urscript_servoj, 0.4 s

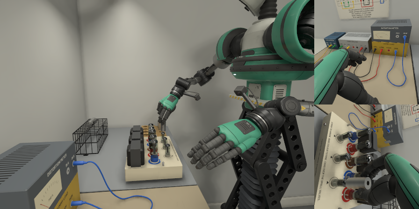R joints 20 58 -50 127 28 -50 -3, 399 -140 175, 37 -21 -91, 50 87 1, 19, tips 16 28 124, 24 64 126, 6 61 125, -10 43 56, -22 42 51. L joints -47 19 12 140 3 -35 60, 340 279 201, 50 -32 -81, -78 -57 -25, 96, tips 15 12 123, 21 -106 124, 4 -106 125, -13 -107 122, -28 -104 102. Torso joints 462. Base. Camera 507 685 411, -9 -98 -18, -100 10 -1
servoj([0.3466, 1.0207, -0.8718, 2.2216, 0.4840, -0.8781, -0.0532]) # right
rq_move(204) # right
set_thumb([0.016, 0.028, 0.124]) # right
set_index([0.024, 0.064, 0.126]) # right
set_middle([0.006, 0.061, 0.125]) # right
set_ring([-0.010, 0.043, 0.056]) # right
set_little([-0.022, 0.042, 0.051]) # right
servoj([-0.8253, 0.3276, 0.2166, 2.4485, 0.0472, -0.6146, 1.0458]) # left
rq_move(0) # left
set_thumb([0.015, 0.012, 0.123]) # left
set_index([0.021, -0.106, 0.124]) # left
set_middle([0.004, -0.106, 0.125]) # left
set_ring([-0.013, -0.107, 0.122]) # left
set_little([-0.028, -0.104, 0.102]) # left
set_torso([0.462])
set_base([0.000, 0.000, 0.0000])

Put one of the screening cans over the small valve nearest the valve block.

servoj([0.3657, 1.0122, -0.8806, 2.1867, 0.5444, -0.8697, -0.0877]) # right
rq_move(243) # right
set_thumb([0.018, 0.043, 0.120]) # right
set_index([0.022, 0.054, 0.122]) # right
set_middle([0.006, 0.056, 0.123]) # right
set_little([-0.021, 0.042, 0.051]) # right
servoj([-0.8255, 0.3279, 0.2170, 2.4490, 0.0476, -0.6154, 1.0458]) # left
